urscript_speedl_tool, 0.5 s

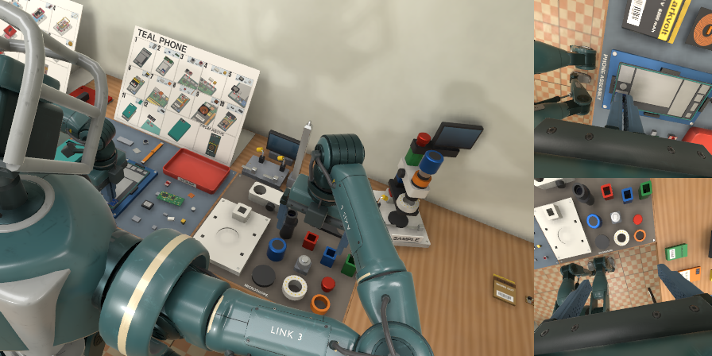R 170 622 475, 0 100 0, 92 0 -40, 110. L -293 852 724, 0 100 0, 40 0 91, 5. Base. Camera 1675, 10 71 70, 99 -14 0

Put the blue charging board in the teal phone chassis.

speedl(in_tool([0.000, 0.000, 0.000, 0.00, 0.00, 0.00]), a=5) # right
rq_move(0) # right
speedl(in_tool([0.003, 0.003, 0.008, 0.00, 0.00, 0.00]), a=5) # left
rq_move(255) # left
set_base([0.000, 0.000, 0.000])
